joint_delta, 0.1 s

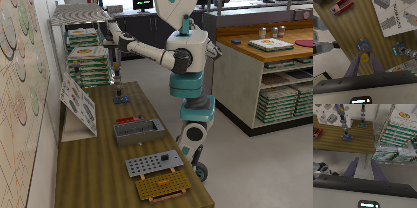R joints 134 138 -87 130 -70 97 -25, 261 -441 285, 63 32 -71, 45 -89 0, 50. L joints 104 -6 -88 50 -79 99 159, 525 -50 274, 0 0 -100, 98 20 0, 42. Torso joints 379. Base. Camera -152 1473 818, 23 -86 -46, -97 -24 -3

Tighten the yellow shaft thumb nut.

L500500500500500500499460
